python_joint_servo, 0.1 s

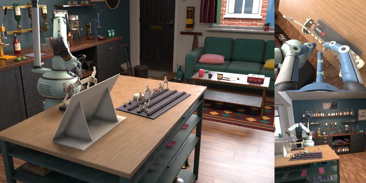R joints 139 47 76 26 89 30, -323 -404 207, 56 -2 -83, -82 -6 -56, 27, tips 0 -21 146, 19 10 147, -18 11 147. Torso joints 307. Base. Camera -1714 -1543 683, 84 43 -32, 46 -89 0
arm.servo_j([2.425, 0.812, 1.328, 0.447, 1.555, 0.529])
arm.gripper.move(0.027)
arm.move_thumb(0.000, -0.021, 0.146)
arm.move_index(0.019, 0.010, 0.147)
arm.move_middle(-0.018, 0.011, 0.147)
torso.move(0.307)
base.move(0.000, 0.000, 0.000)

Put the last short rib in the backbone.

arm.servo_j([2.384, 0.782, 1.327, 0.445, 1.541, 0.519])
arm.gripper.move(0.026)
arm.move_thumb(0.000, -0.020, 0.147)
arm.move_middle(-0.019, 0.010, 0.147)
